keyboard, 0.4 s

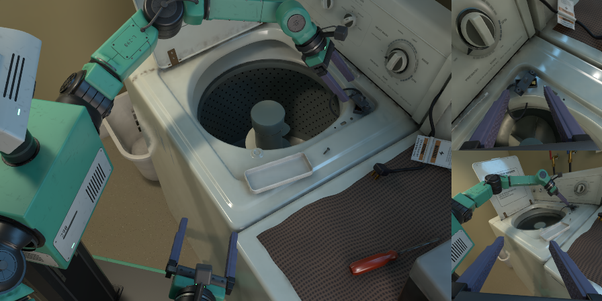R -104 798 422, 9 27 96, 93 33 -18, 80. L 210 931 874, 56 80 -20, -32 0 -95, 60. Camera 979, -7 80 60, 100 9 0

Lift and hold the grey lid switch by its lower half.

L> d23 f21 s6 q1
